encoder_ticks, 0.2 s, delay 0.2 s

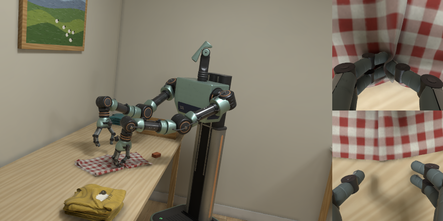R joints 55 -8 54 7 -108 9, 658 -123 76, 0 19 -98, 100 -1 0, 69, tips 0 -44 146, 12 42 147, -12 42 147. L joints 57 -14 38 2 -94 12, 664 61 17, 0 -17 -99, -100 0 0, 0, tips 0 6 142, 12 -7 145, -12 -7 144. Torso joints 641. Base. Camera 1546 1366 646, -65 -73 -19, -76 64 12
2674,1962,2663,2129,821,2148,69,0,-44,146,12,42,147,-12,42,147,2698,1894,2483,2071,982,2181,0,0,6,142,12,-7,145,-12,-7,144,641,0,0,2048

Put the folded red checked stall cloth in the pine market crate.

2688,1924,2607,2064,860,2155,70,0,-44,146,12,43,147,-12,43,147,2669,1933,2530,2193,976,2157,0,0,-11,132,12,8,138,-12,6,138,641,0,0,2048
